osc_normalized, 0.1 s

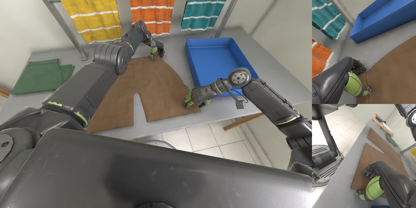R 363 -144 15, -1 1 -100, -23 97 1, 48, tips 15 15 125, 21 78 125, 4 78 125, -12 79 122, -27 82 109. L 702 108 15, 0 1 -100, -67 74 1, 48, tips 14 -16 124, 21 -79 126, 4 -78 125, -12 -79 122, -27 -81 109. Base. Head 10 62. Camera 85 10 507, 46 8 -88, 17 -98 0

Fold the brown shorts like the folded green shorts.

[0.000, 0.000, 0.000, 0.000, 0.000, 0.000, 0.00, -0.001, 0.008, 0.000, 0.000, -0.007, -0.002, 0.000, 0.000, 0.000, 0.000, -0.010, 0.000, 0.000, 0.000, 0.000, 0.000, 0.000, 0.000, 0.000, 0.000, 0.000, 0.01, 0.006, -0.010, -0.002, 0.000, 0.012, 0.000, 0.000, 0.006, 0.000, 0.000, 0.000, 0.000, 0.000, 0.000, 0.000, 0.000, 0.000, 0.000, 0.000, 0.000]
